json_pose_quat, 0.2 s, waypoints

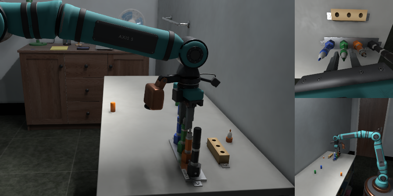R 766 -118 108, 0 0 -100, 6 -100 0, 32. Camera 379 -904 478, 30 90 -32, 95 -30 3
{"arm": {"position": [0.766, -0.118, 0.108], "rotation": [0.001, 1.000, 0.031, 0.000], "gripper": 0.032}}

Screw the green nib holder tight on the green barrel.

{"arm": {"rotation": [0.001, 0.995, 0.101, -0.001]}}
